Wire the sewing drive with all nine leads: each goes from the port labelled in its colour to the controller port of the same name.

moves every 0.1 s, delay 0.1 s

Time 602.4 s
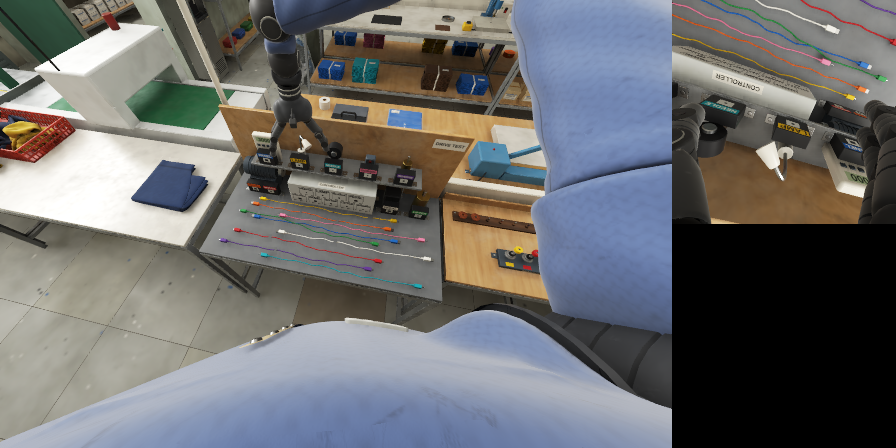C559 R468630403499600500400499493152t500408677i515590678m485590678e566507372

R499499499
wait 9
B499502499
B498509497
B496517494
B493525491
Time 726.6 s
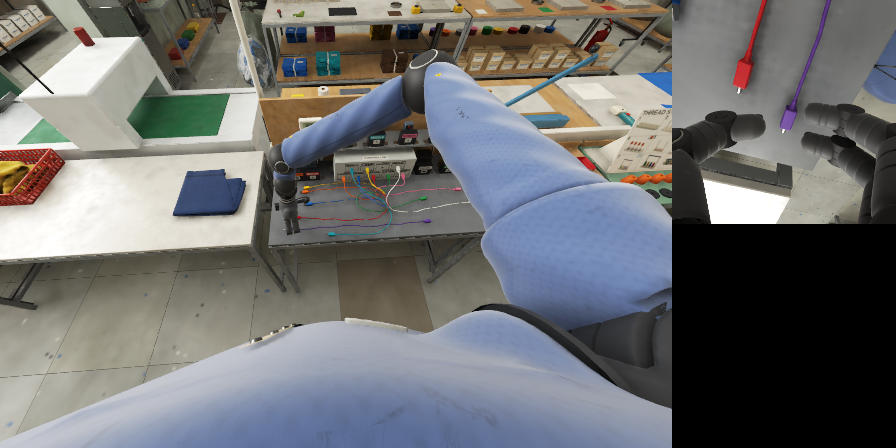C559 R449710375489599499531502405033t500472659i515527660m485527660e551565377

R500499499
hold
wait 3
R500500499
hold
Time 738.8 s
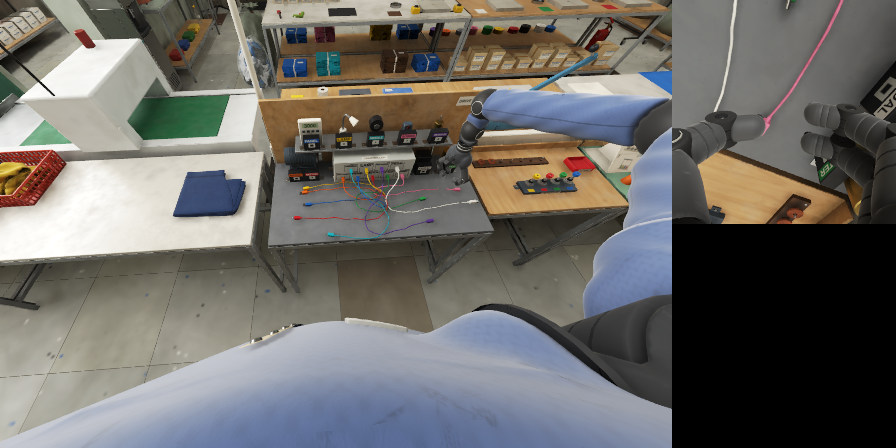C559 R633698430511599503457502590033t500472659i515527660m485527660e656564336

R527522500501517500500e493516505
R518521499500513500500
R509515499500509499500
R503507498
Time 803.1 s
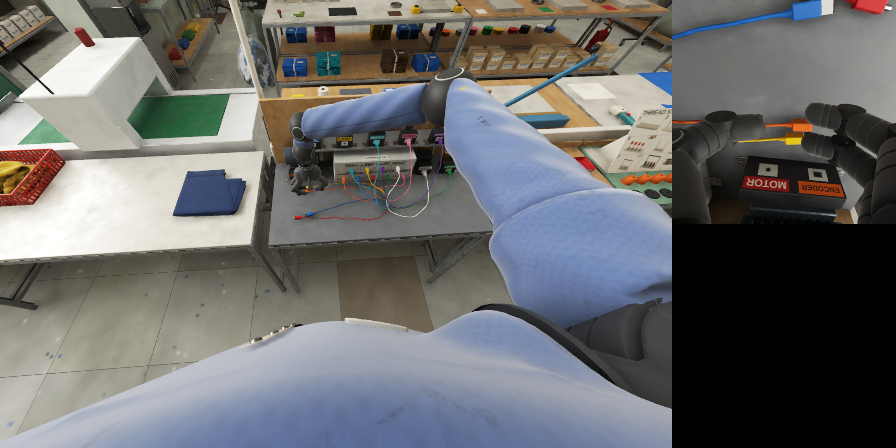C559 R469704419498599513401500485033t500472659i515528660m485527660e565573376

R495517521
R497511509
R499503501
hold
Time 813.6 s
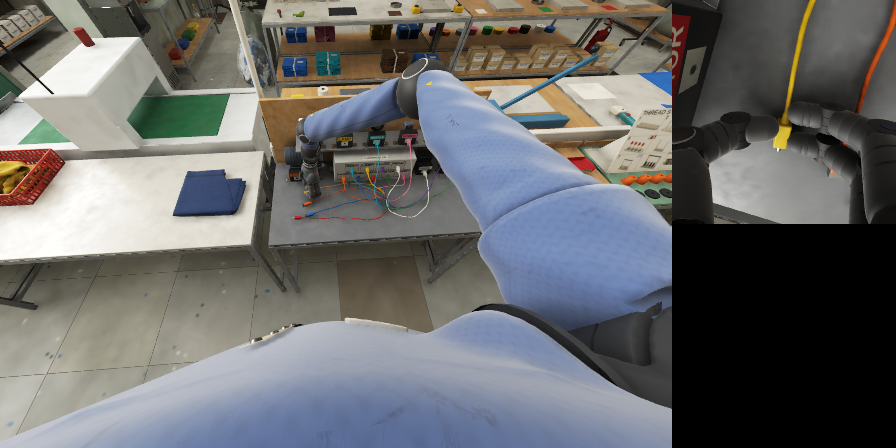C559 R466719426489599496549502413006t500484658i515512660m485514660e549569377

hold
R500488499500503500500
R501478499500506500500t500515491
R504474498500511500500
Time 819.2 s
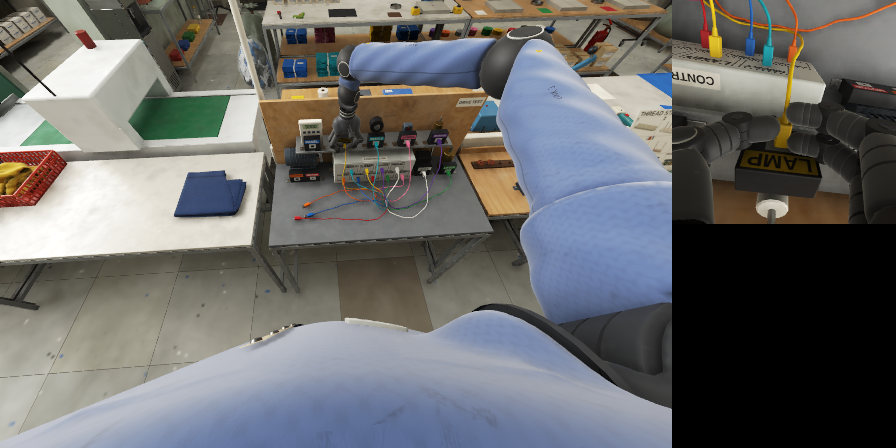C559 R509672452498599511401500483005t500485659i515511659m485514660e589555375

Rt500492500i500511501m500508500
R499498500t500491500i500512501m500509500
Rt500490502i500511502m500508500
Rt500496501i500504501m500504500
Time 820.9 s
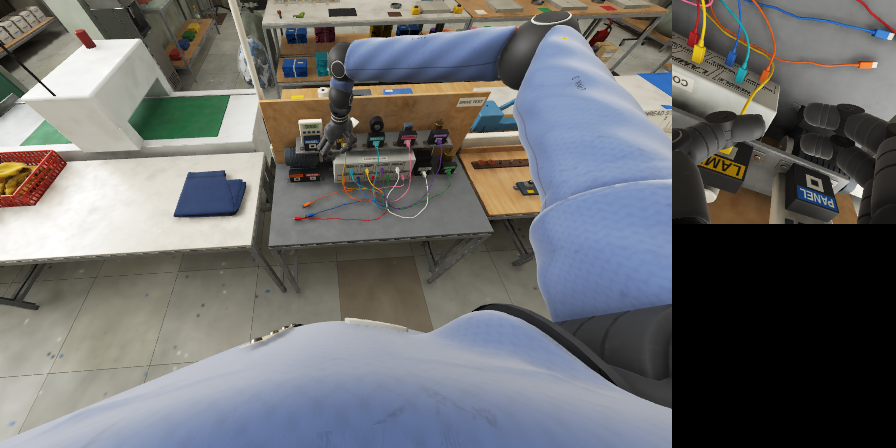C559 R498664431495599511413501450032t500472659i515527660m485527660e595549373

R474510471500482500500
R474513472500482499500e485506504
R474515474500482500500e485506504
R473516475499482500500
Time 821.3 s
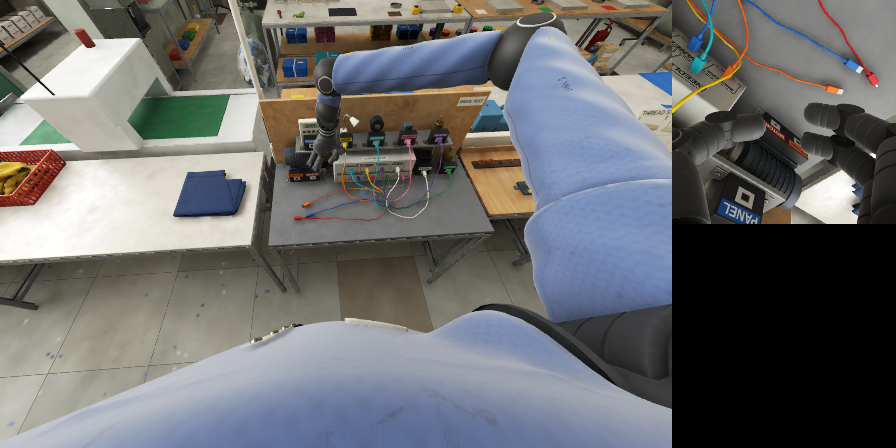C559 R487669419493599510431502428032t500472659i515527660m485527660e590550374

R474516476500482500500
R475521476500483500500
R475521477500483500500
R475521479500482500500
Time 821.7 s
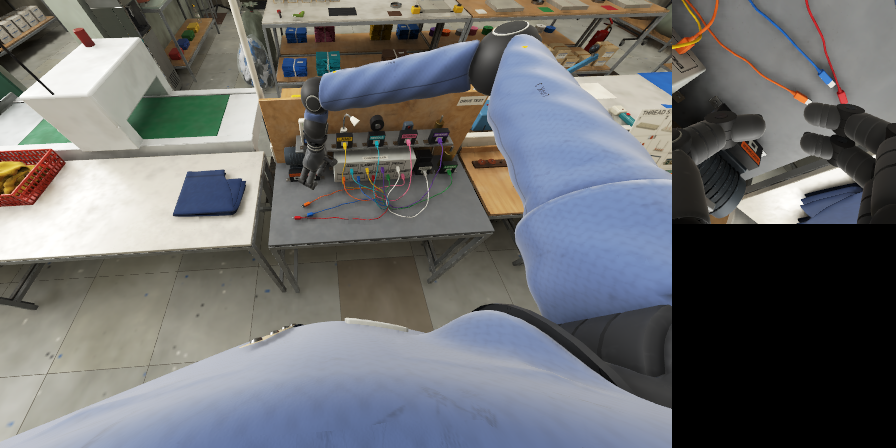C559 R476678408491599507453502412033t500472659i515527660m485527660e583554376

R476524479500482500500
R478526480500482500500e480513502
R479526481500482500500e481513501
R481528482500482500500e480515501
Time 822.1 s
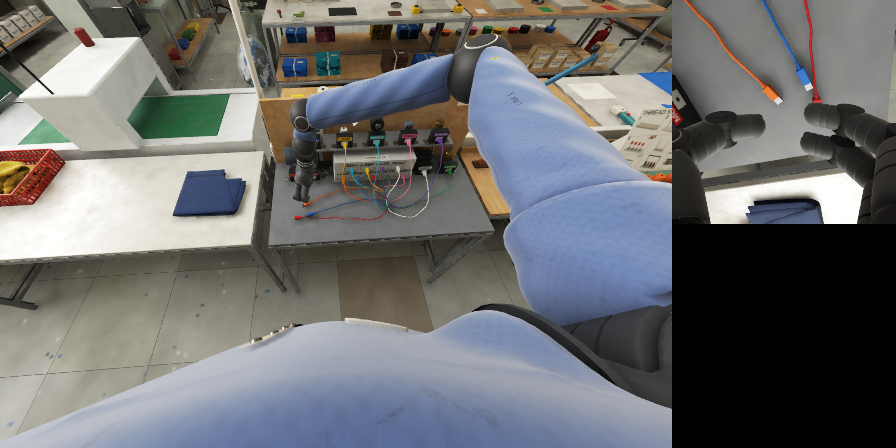C559 R466689400489599505479502402033t500472659i515527660m485527660e574559377

R483531483501483501500
R485532484501483501500
R489530488500483500500
R493527490500486500500
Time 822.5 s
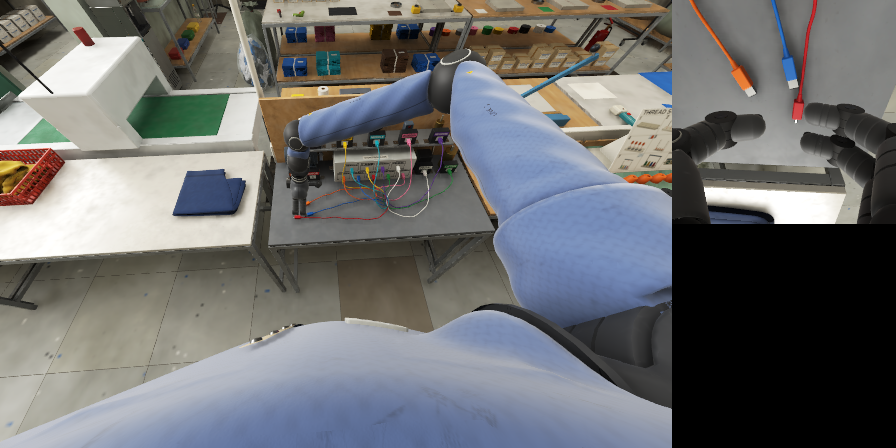C559 R459702393488599502506503400033t500472659i515527660m485527660e566565377

R496519493500491501500
R499509497501495500500
hold
R499499498500500500500
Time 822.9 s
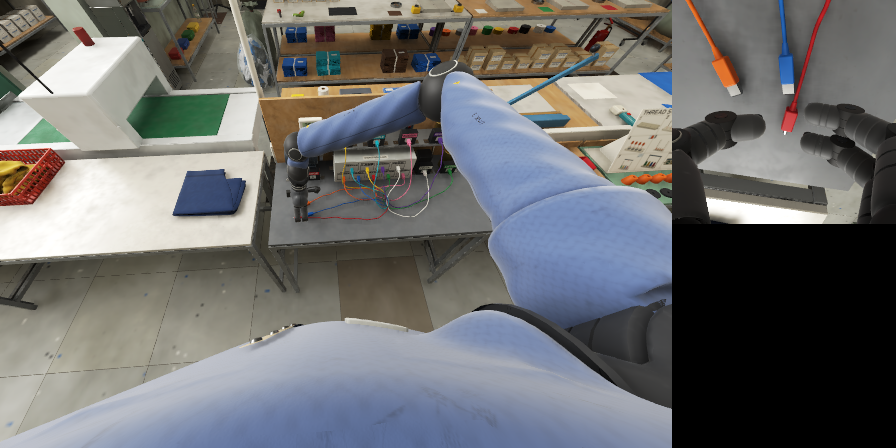C559 R458710391488599501519503402033t500472659i515527660m485527660e562570377

hold
R499500499t500507500i500495500m500496500
R497505497m500495500
R497511494t500506500i500495500
R497512494t500503500i500495500m500495500
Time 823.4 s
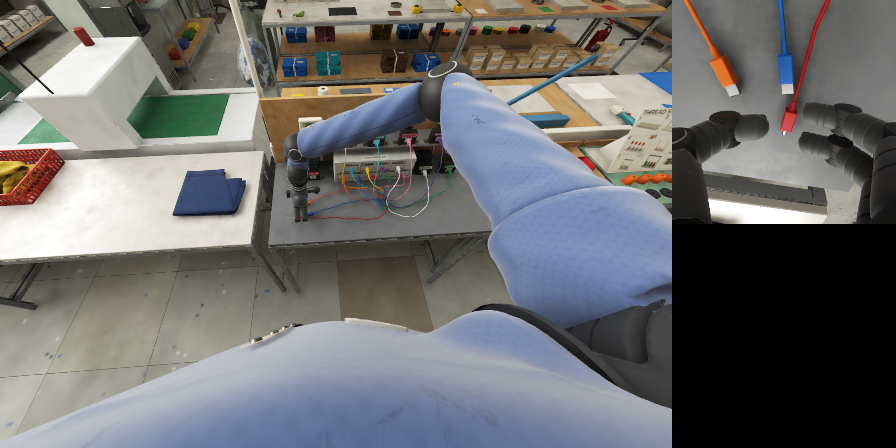C559 R458711390488599500519503402025t500476659i515524660m485524660e561571377

R498509497i500496500m500496500e495505499
R499507498t500497500i500499500m500500501
R500506499t500502498i500497498m500497499
R500506499t500502500i500499500m500498500
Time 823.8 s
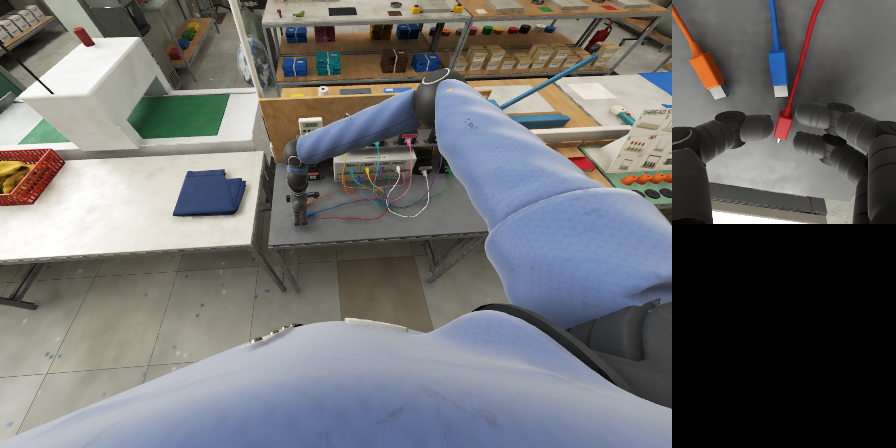C559 R457716389488599500519503402018t500479659i515519660m485520660e560574376

R499505499t500503499i500497499m500497499
R499503499t500506497i500494498m500494498
Rt500500501i500500501m500500501
Rt500499501i500502501m500502501
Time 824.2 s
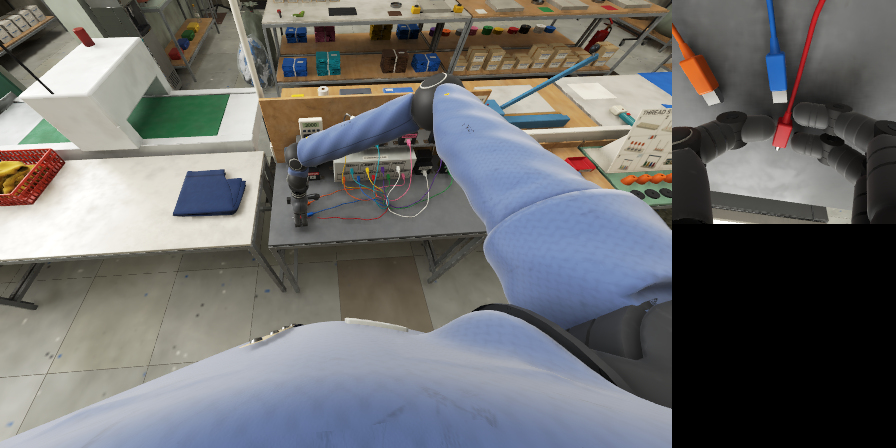C559 R457719389488599500519503402012t500482657i515516659m485516659e559576376

Ri500497501m500501501
hold
Ri500495500
Ri500495500
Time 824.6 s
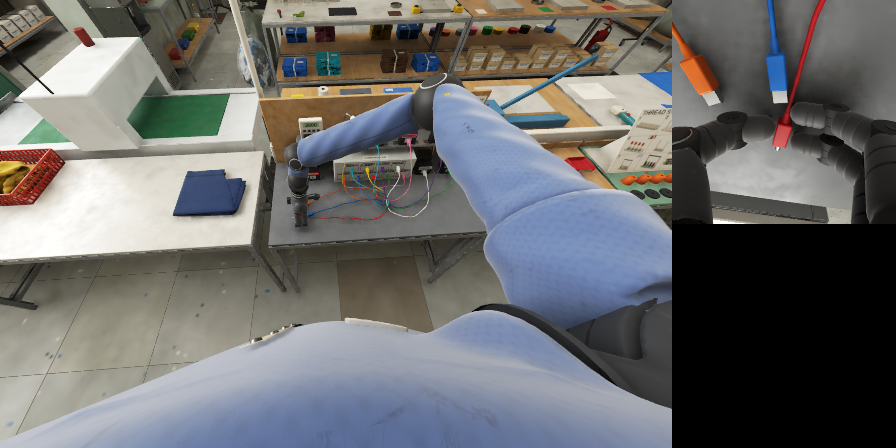C559 R457719389488599500519503402012t500481658i515514660m485517660e559576376

Ri500495500
Ri500498500m500501500
Rt500506497i500497497m500496498
Rt500512494i500493495m500491496
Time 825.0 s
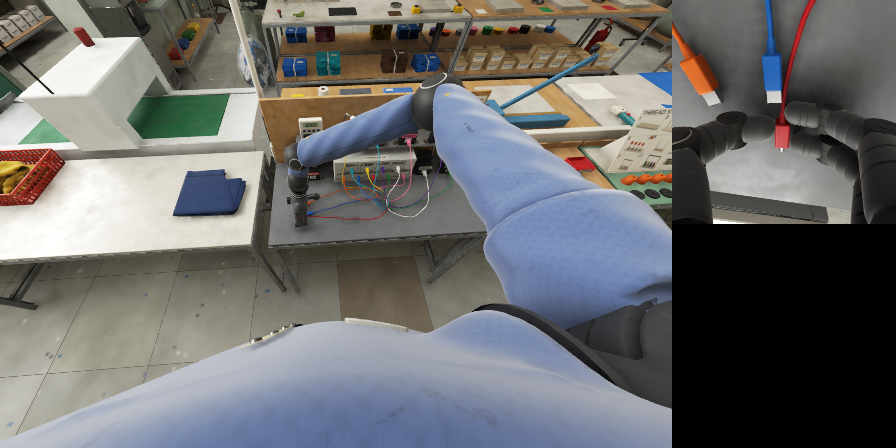C559 R457719389488599500519503402010t500480658i515510660m485517660e559576376

Rt500515492i500489493m500487494
hold
Rt500514493
hold
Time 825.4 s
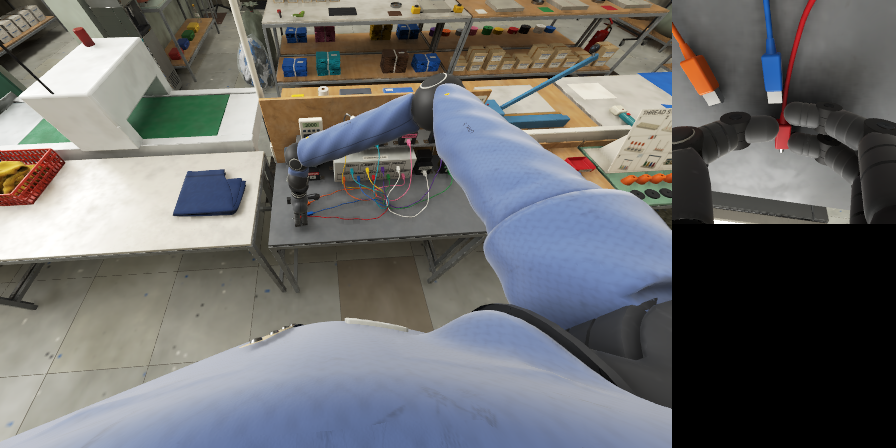C559 R457719389488599500519503402006t500484657i515509659m485515659e559576376

Ri500489494m500488494
Rt500514492
hold
R499494499500501500500
R499484500500503500500
R500478502500508500500
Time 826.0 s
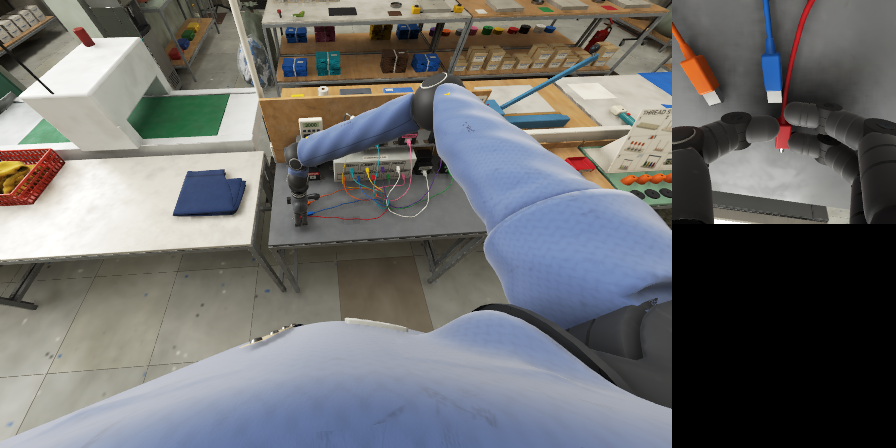C559 R457718389488599500518503402005t500484658i515509659m485515659e559575376

R502478504500514500500
R502480507500517500500
R503482510500518500500
R505484514500519500500
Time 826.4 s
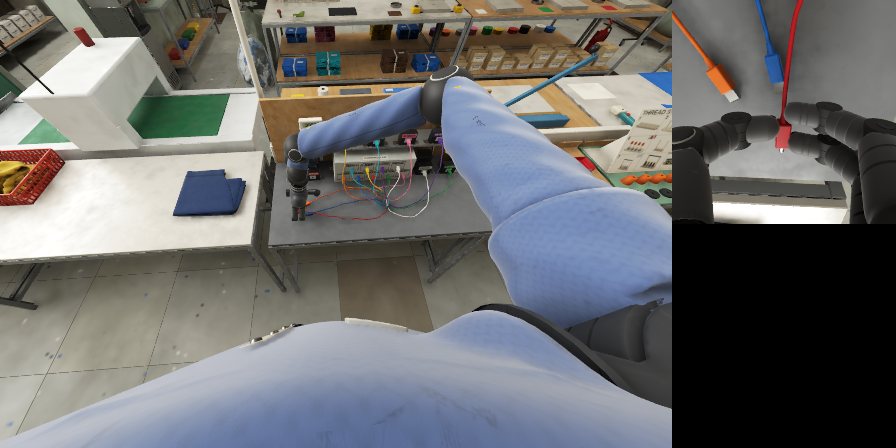C559 R458709391488599503499503400005t500484658i515509659m485515659e563572376

R506487515499519499500
R506490516499519500500e503499500
R507493517500519500500
R507495518500518500500
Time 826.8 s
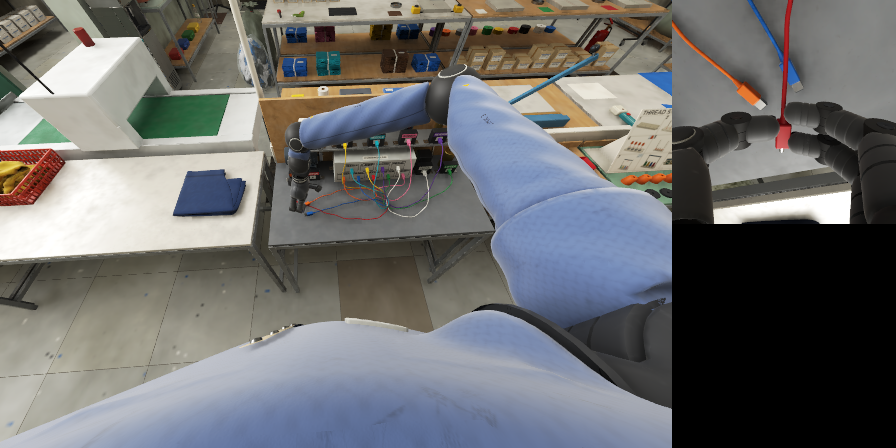C559 R461704398489599505470501405005t500484658i515509659m485515659e567571376

R507497519500518500500
R507499519500519499500
R507500518500519499500
R506501518501518500500
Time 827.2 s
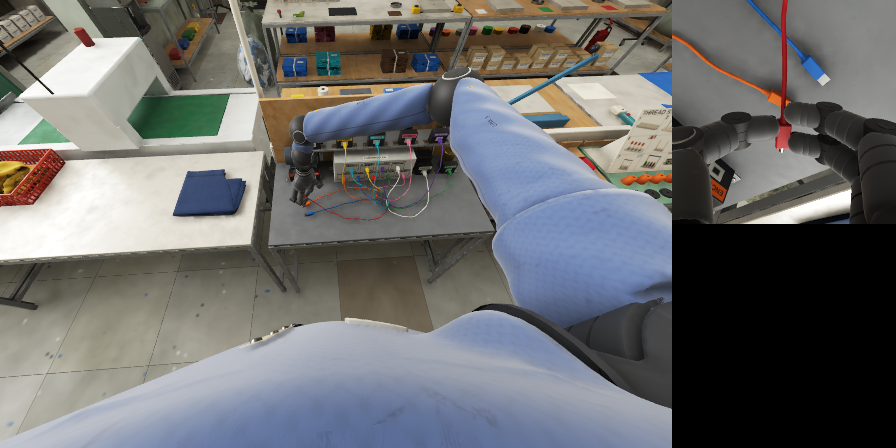C559 R464703407491599507444501417005t500484658i515509659m485515659e568573376

R506503519501518500500
R505503519500519500500
R504504518500519500500
R504505518500519500500
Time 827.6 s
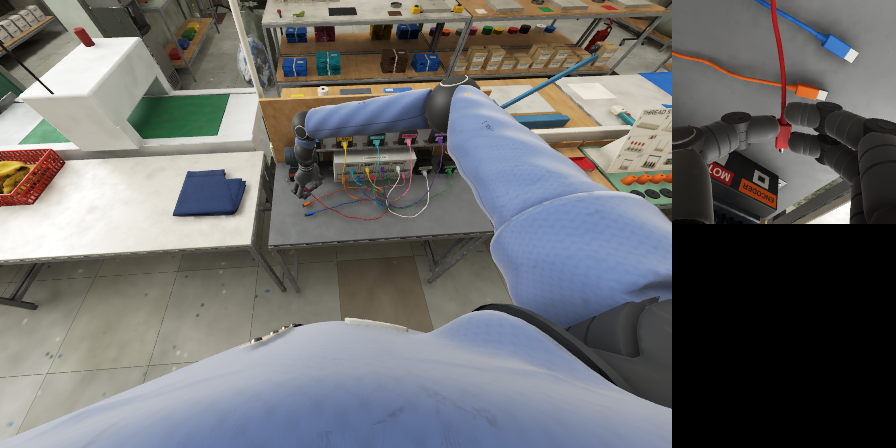C559 R467704416493599509423501436005t500484658i515509659m485515659e568577375

R504506519501519500500e491508499
R503506519501518500500
R502507518501518500500
R502508517500518500500
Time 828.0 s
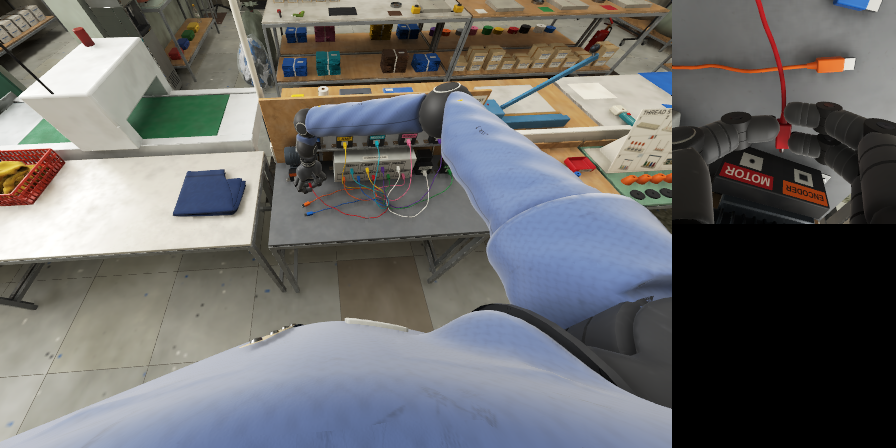C559 R469707425496599510408500461005t500484658i515509659m485515659e564580375

R501510518500518500500
R500509521501515500500
R499508521501509500500
R499506515501504500500
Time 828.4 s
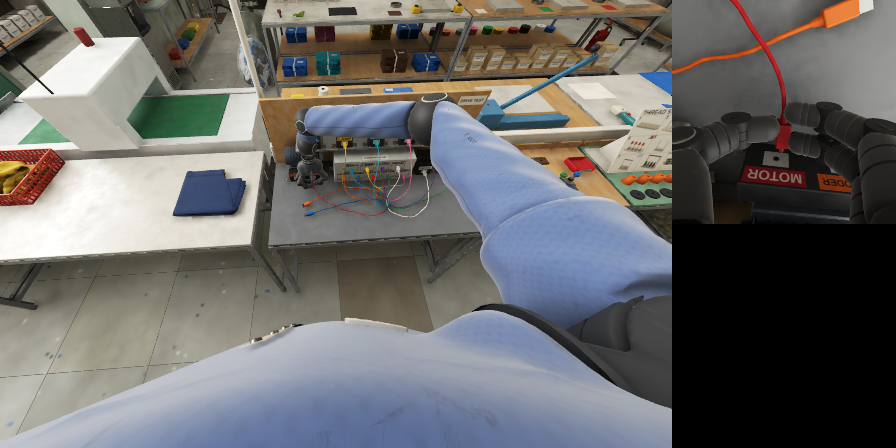C559 R470712433499599511401500487005t500484658i515509659m485515659e558586373

R499502506
hold
hold
R499498499
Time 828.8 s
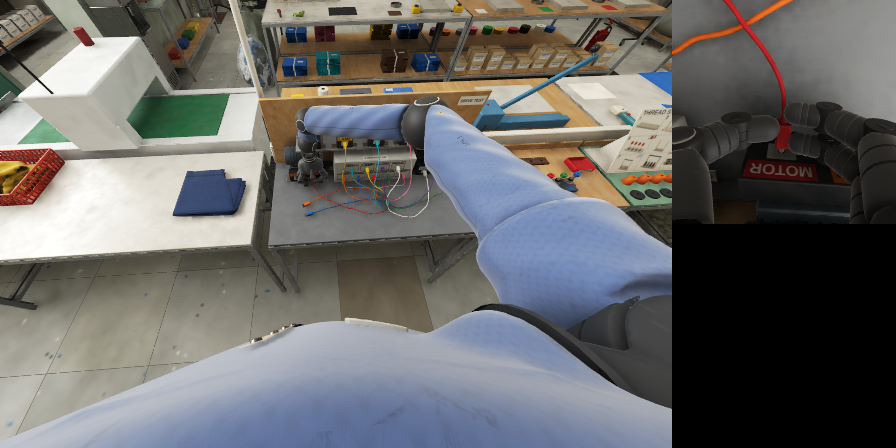C559 R471714438499599511400500490005t500484658i515509659m485515659e556587373

hold
hold
R498498499
hold
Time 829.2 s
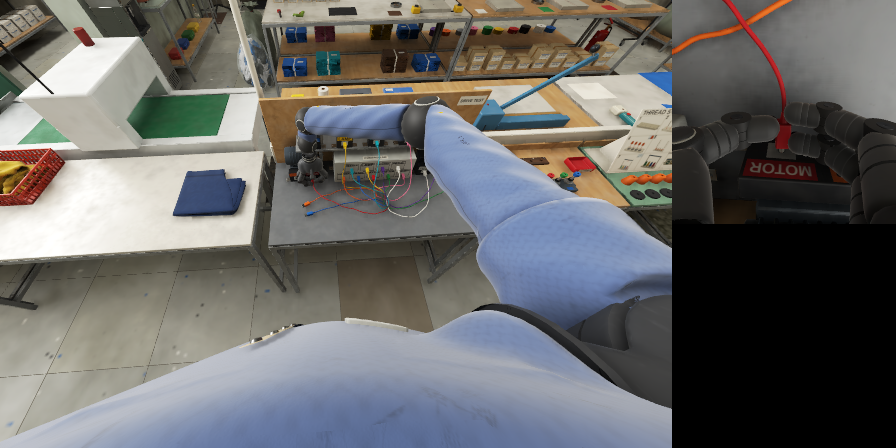C559 R470714438499599511400500490005t500484658i515509659m485515659e555587373

hold
hold
R500500499499502500500
R500501498497503500500
R499500500
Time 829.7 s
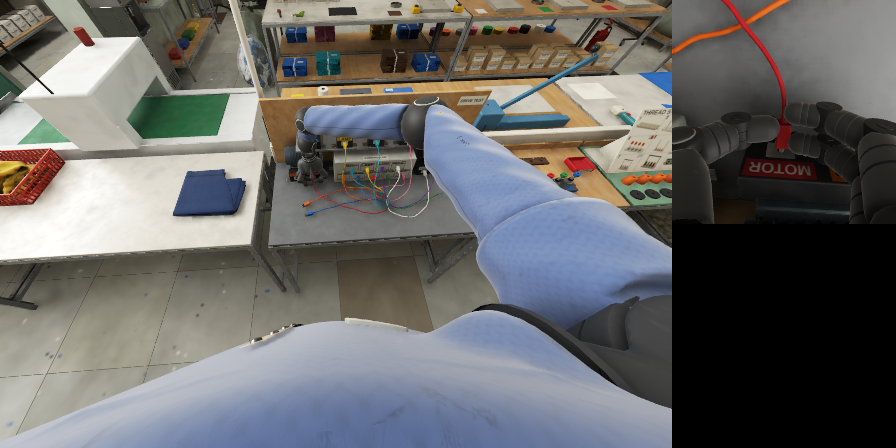C559 R470714438499599511400500491005t500484658i515509659m485515659e555587373

R499498502
R500498503
R499498503
R499498502
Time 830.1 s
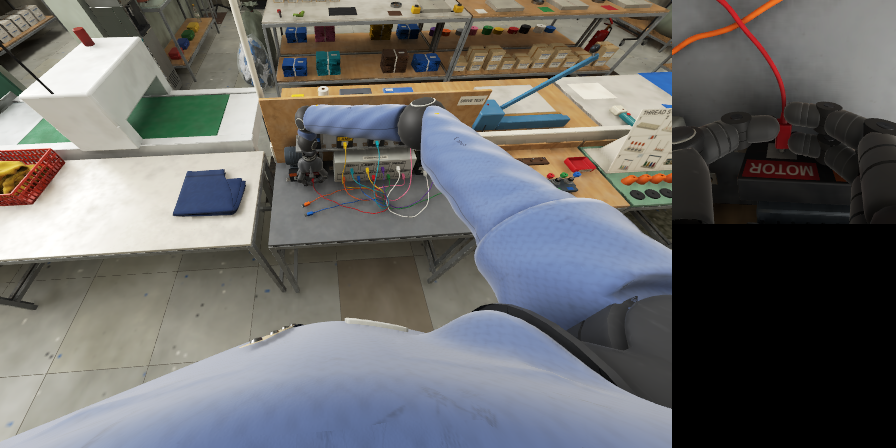C559 R470714439499600509400500493005t500484658i515509659m485515659e553588373

hold
hold
R499498504t500519488i500484491m500483491
R499498506t500520486i500483490m500482490
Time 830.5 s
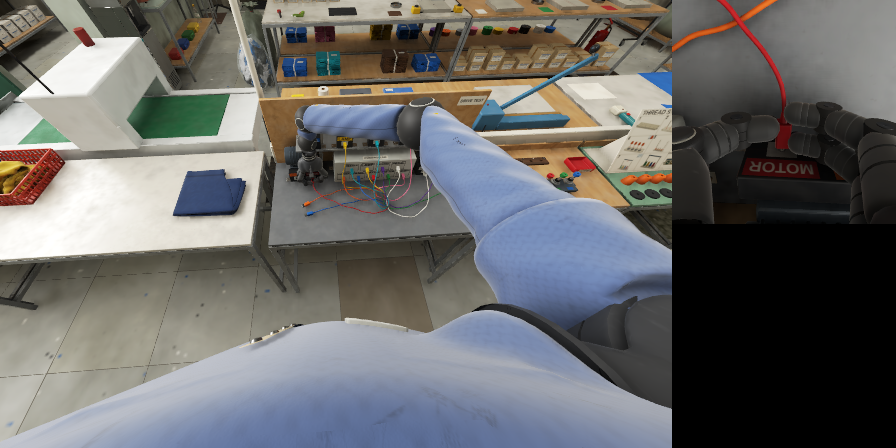C559 R470714439499600509400500493005t500484658i515509659m485515660e553588373

R499498507t500521486
R499498508m500482490
hold
hold
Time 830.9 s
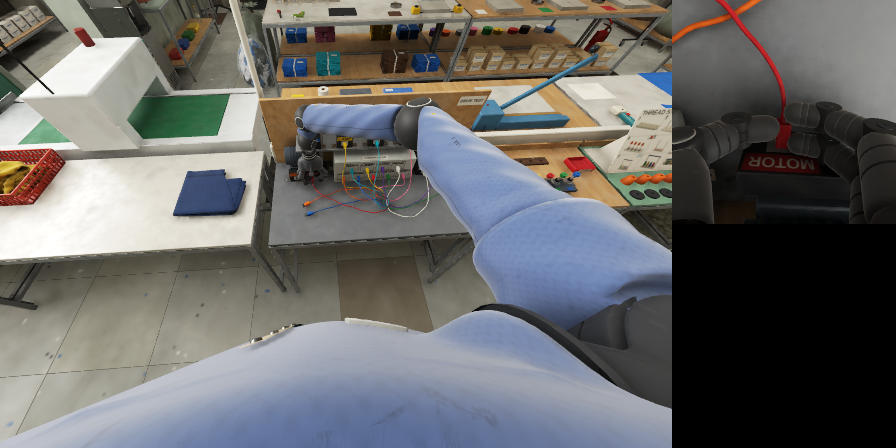C559 R470714441499600508400500492005t500484658i515509659m485514659e551588373

R500499502
R500499500500501500500
R500499499t500514491i500490494m500488494
Rt500502497i500503498m500499498
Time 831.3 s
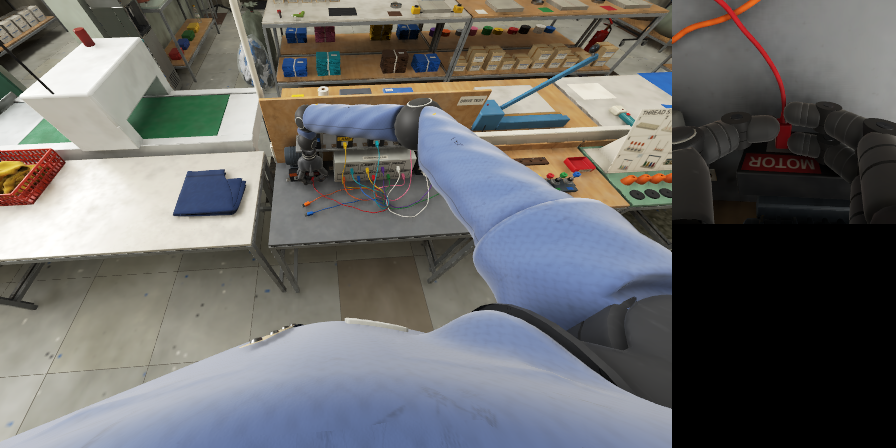C559 R470714441499600508400500493005t500484658i515509659m485514659e551588373

Rt500493500i500512500m500507500
Rt500491501i500514501m500508500
Rt500491502i500512502m500508501
Rt500496501i500505501m500507501
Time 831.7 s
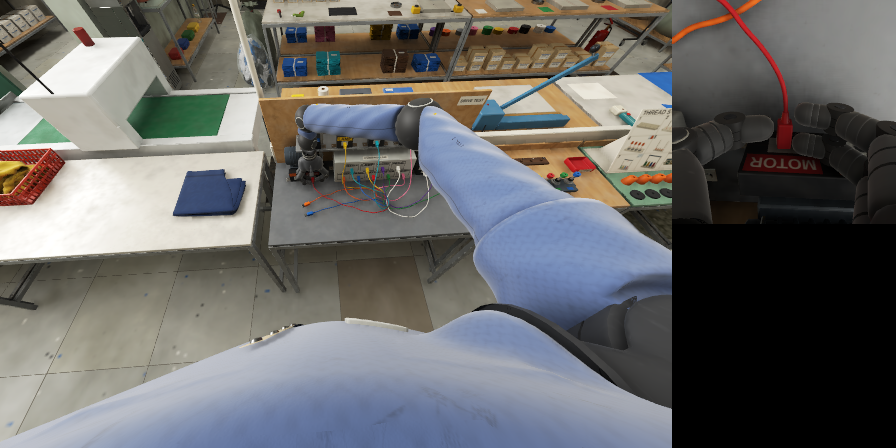C559 R470715440499600509400500493020t500478658i515520659m485520659e552588373

Rm500505501
Rt500501500
Rm500502501
hold
Rm500501501
hold
R498496498t500496500i500504500m500505501
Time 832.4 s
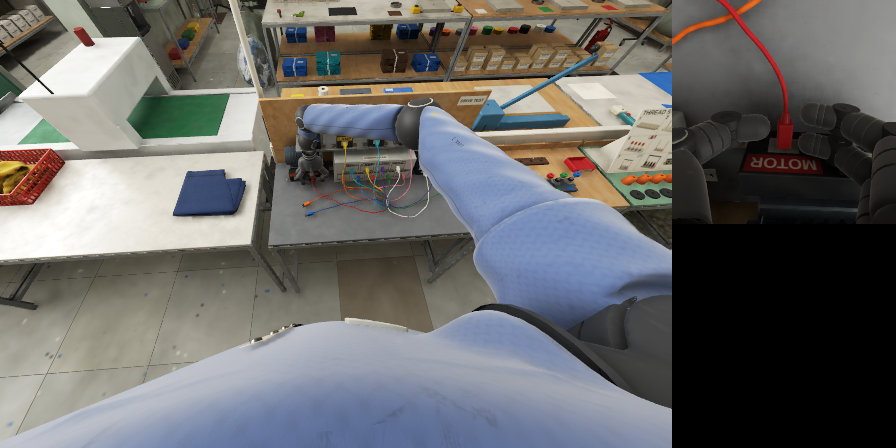C559 R470715440499600508400500493025t500476659i515523660m485525660e552588373

R499488495500499500500
R500481493500496500500t500496500m500505500e504488504
R500484492500491500500m500500499
R499490491500486500500m500498499
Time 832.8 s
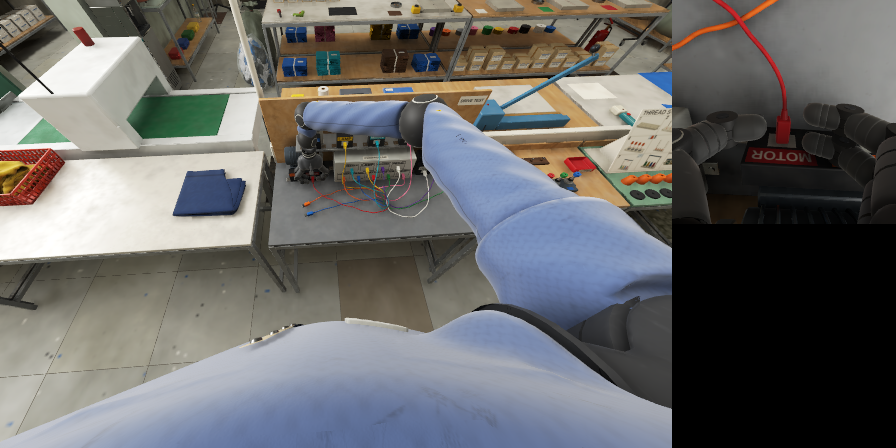C559 R470710439499600509400500490033t500472659i515527660m485529661e554585373

R499493492500483499500
R499493492500482499500
R498494491500482500500
R498494491500481500500
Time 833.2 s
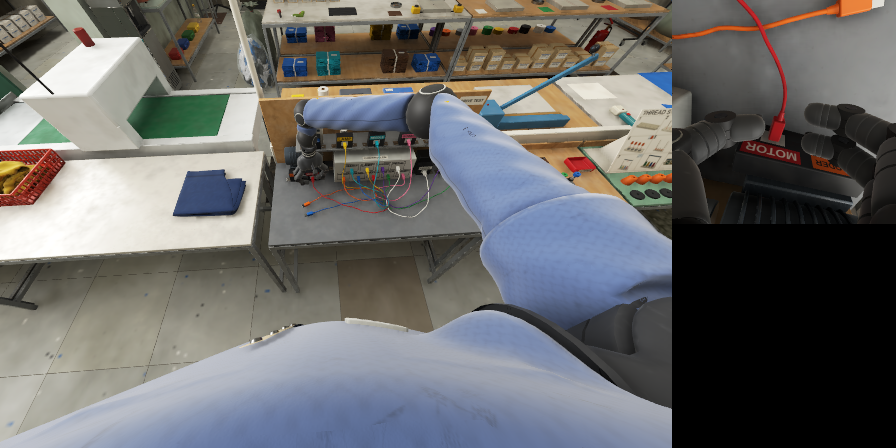C559 R470707436497600509406500466033t500471659i515527660m485528660e557580375

R499494491500481500500
R499495491500482500500
R499496490500482500500
R499496490500482500500
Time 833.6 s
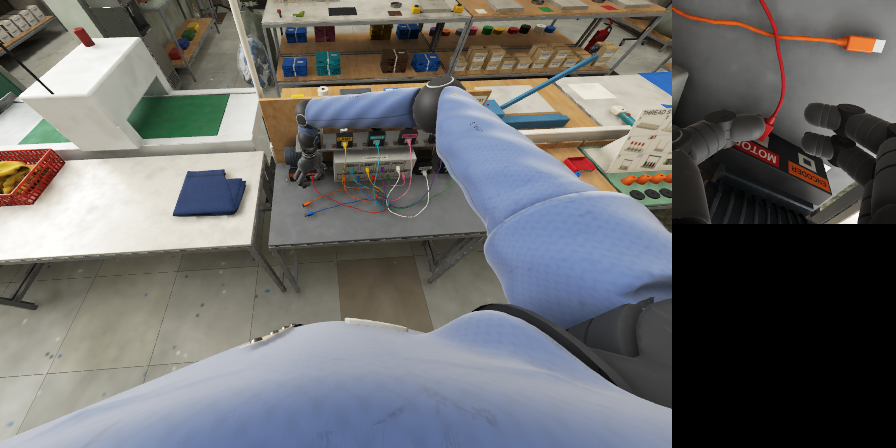C559 R469705432495600508419500441033t500471659i515527660m485527660e561577375

R498496490500481500500e500490502
R498496490500482500500
R498497490500482500500
R499497490500482500500
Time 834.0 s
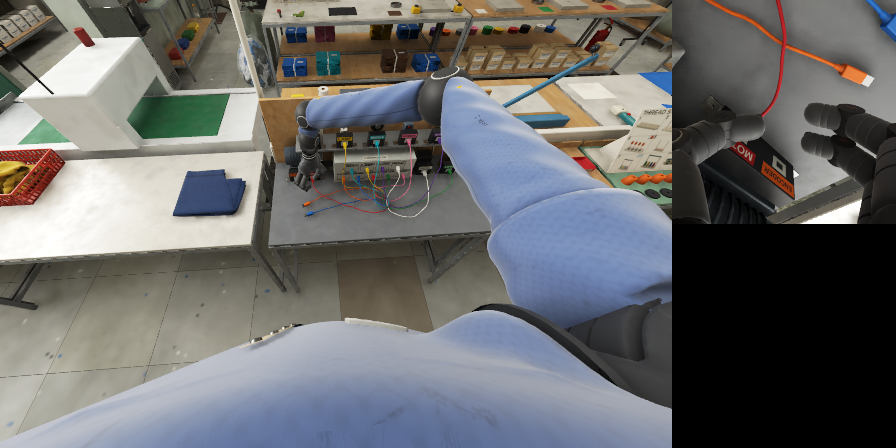C559 R469704428493600507439501420033t500471659i515527660m485527660e562572376

R499497490500482500500
R499498490500482500500
R499499490500482500500
R499499490500481501500
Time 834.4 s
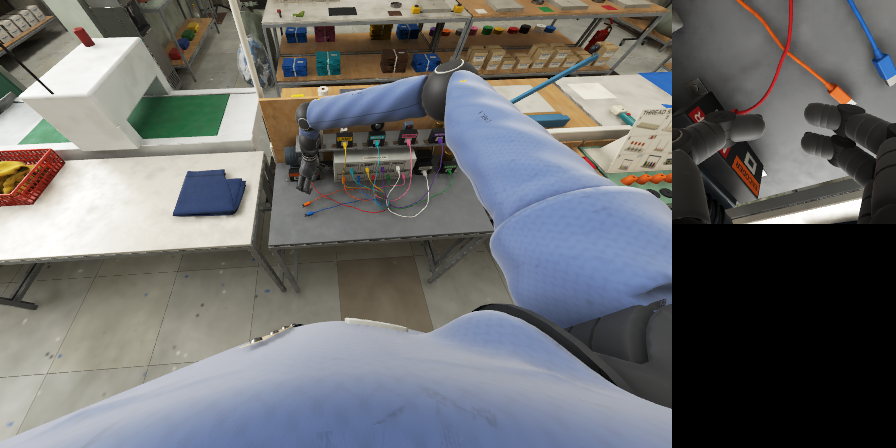C559 R468703424491599505464501407033t500471659i515527660m485527660e564569377

R498499490500481501500
R498499490501482500500
R498500490501482500500e496493501
R498501490500482500500e494492501
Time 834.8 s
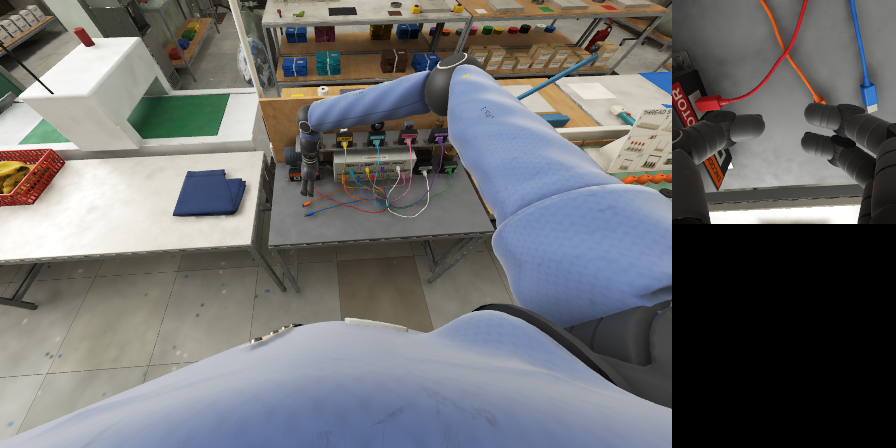C559 R468704420489599502492502400033t500471659i515527660m485527660e564566377

R499502490500482500500
R499501491500482500500
R499502491500482500500
R498503491500481501500
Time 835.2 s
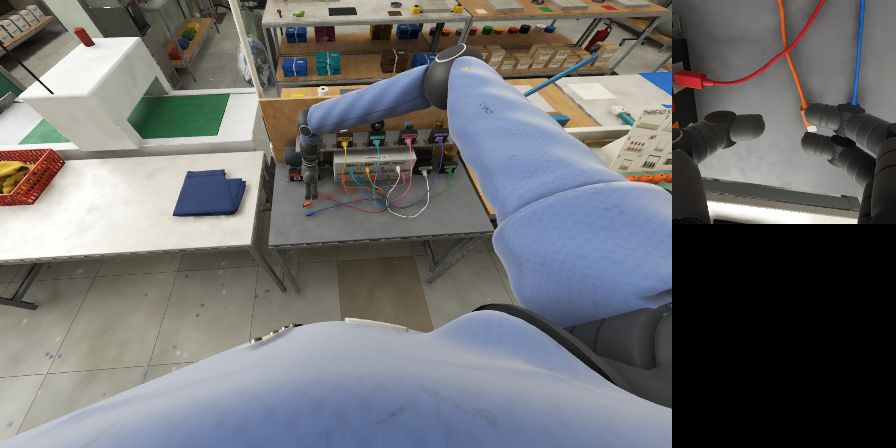C559 R468705416489599500520502402033t500471659i515527660m485527660e563563378

R499504492500481501500
R499504492500482500500
R498505492500482500500
R498506494500482500500
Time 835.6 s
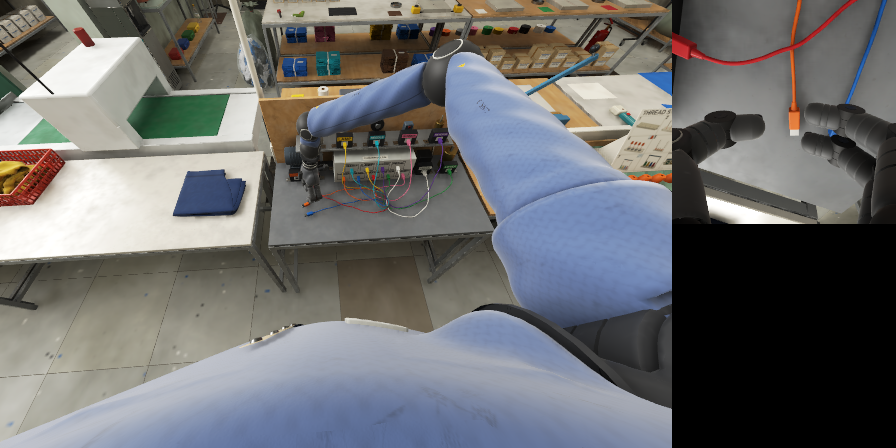C559 R468707413489599497547502412033t500471659i515527660m485527660e561561378

R499505496500485500500
R499503497500489500500
R499501498500494500500
R499500499500498500500
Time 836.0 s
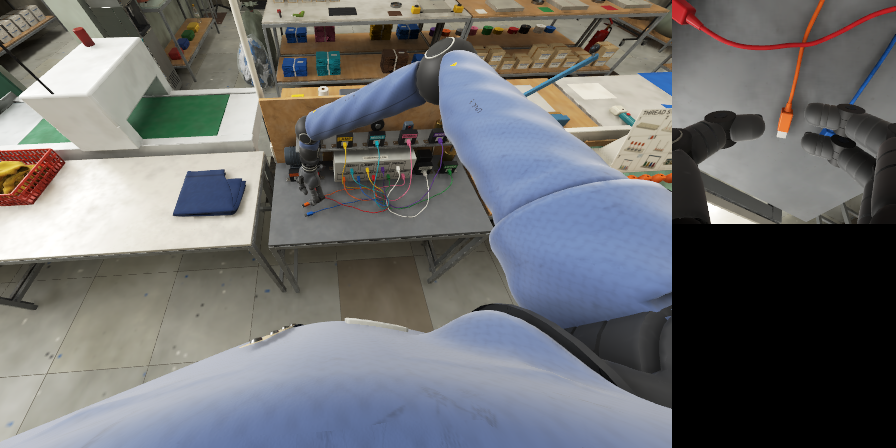C559 R467710411489599494566503425033t500471659i515527660m485527660e558560378

R499499499
hold
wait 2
R500499498
hold
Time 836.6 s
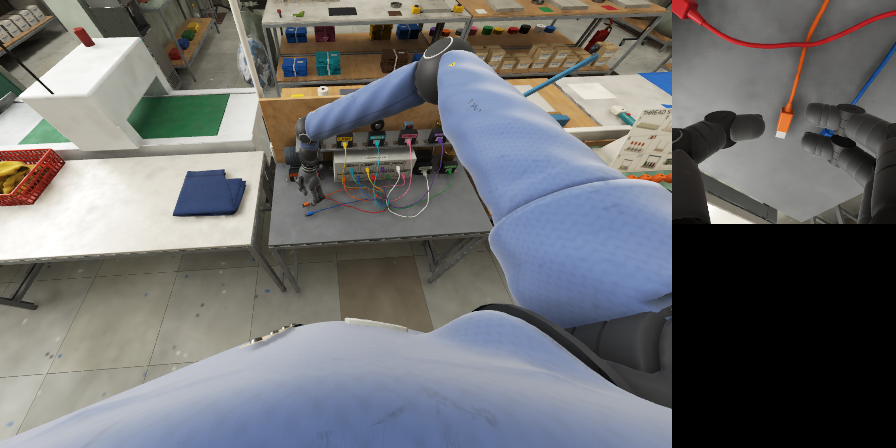C559 R467710411489599494568503426033t500471659i515527660m485527660e557560378

hold
hold
R498504498498501499500t500505500i500495500m500495500
R497510496495501497500
R497513496495501497500i500495500m500495500
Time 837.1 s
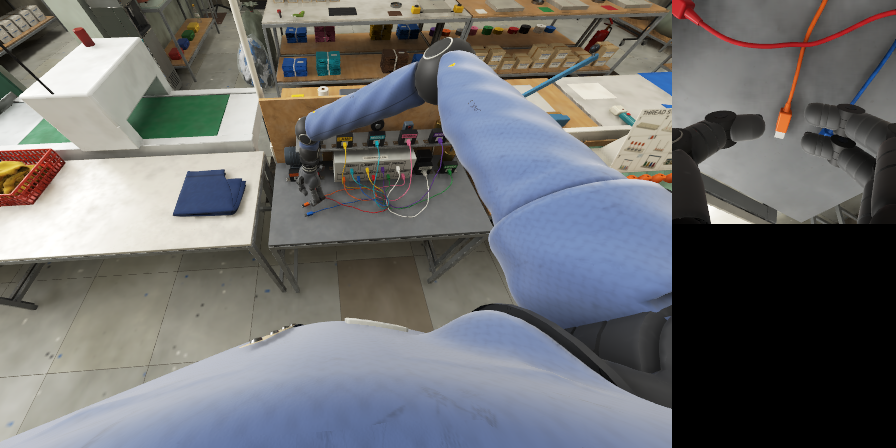C559 R467711411490599492567501426032t500472659i515526660m485526660e556561378

R497512497496501497500t500503500i500495500m500495500
R498510497i500496500m500495500
R499507498t500503500i500497500
R500505498t500500499i500500501m500499500
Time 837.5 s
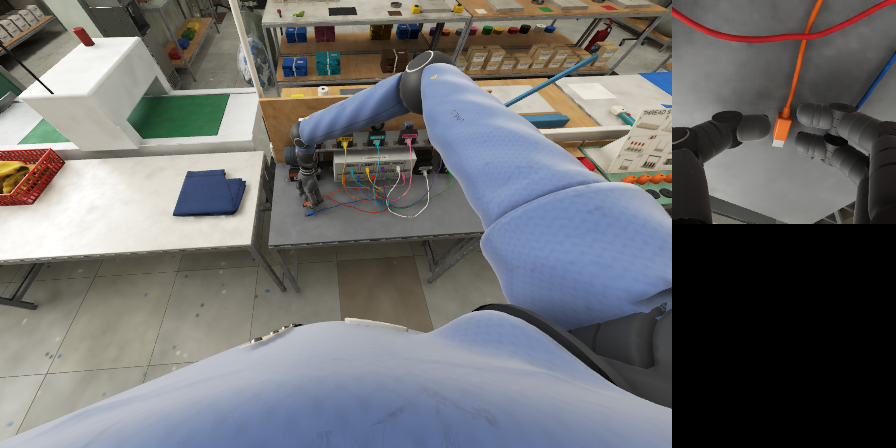C559 R467717409493599486566494426020t500477659i515520660m485520660e550566377

R499505499t500503498i500497499m500497499
R499503499t500502500i500499500m500499500
Rt500503499i500497499m500497499
R499499499t500502501i500497500m500497500
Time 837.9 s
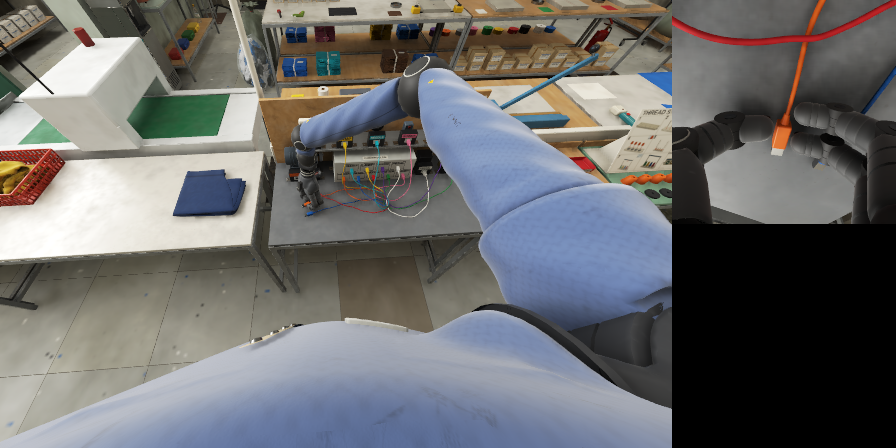C559 R466719409493599486566494425015t500480658i515518660m485517660e549568377

Rt500504501i500495501m500496501
Rt500504501i500496501m500496501
Rt500501500i500495500m500500501
Rt500499500i500495500m500501500
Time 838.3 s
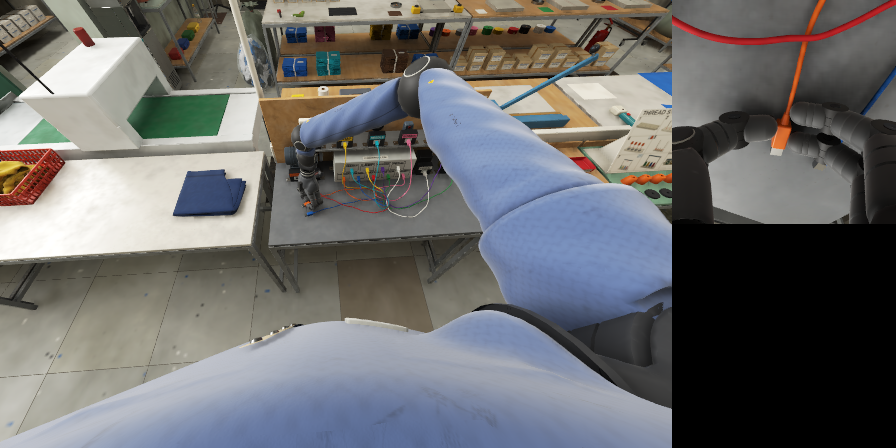C559 R466719409493599486566494425009t500483659i515514660m485514661e549568377

Ri500494499m500501499
Ri500494499
Ri500495500
Rt500505498i500498499m500497499
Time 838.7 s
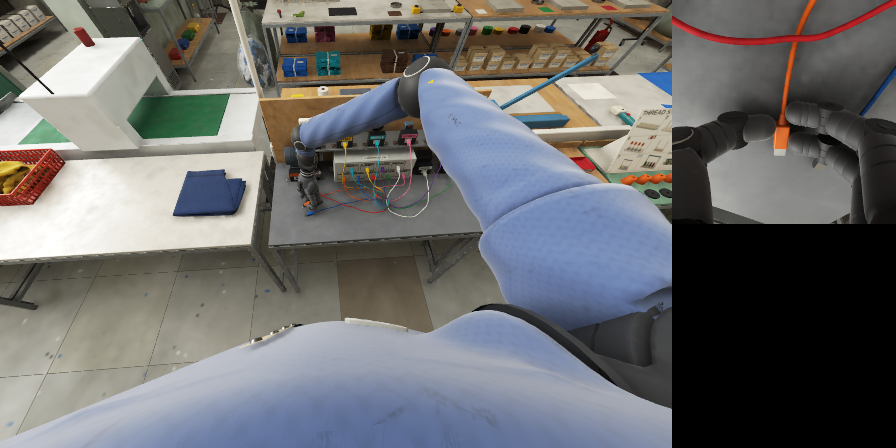C559 R466719409494599487566494425009t500481659i515510660m485515660e549568377

Rt500511494i500494496m500492496
Rt500516491i500490493m500488494
Rt500515491i500489493m500487493
hold
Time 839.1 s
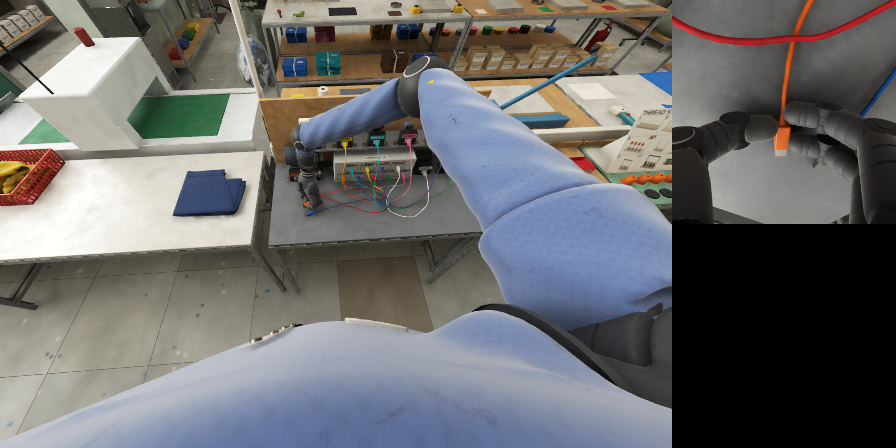C559 R466719409494599487566494425006t500483658i515509660m485514660e549568377

Rt500515491i500488494
hold
hold
R499490499500502500500e498494501
R499482499500505500500e503491502
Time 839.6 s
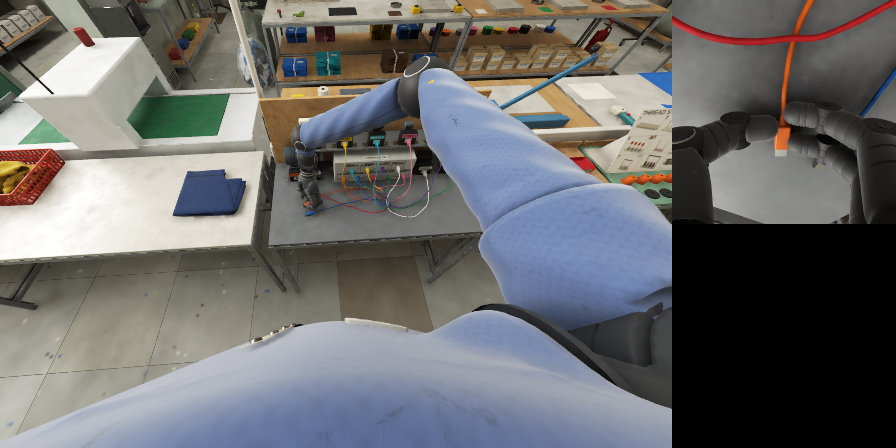C559 R466719409493599486566494425005t500484659i515509660m485514660e549568377

R498482499500510500500
R497487498500515500500
R497490500500518500500
R495491500500518500500
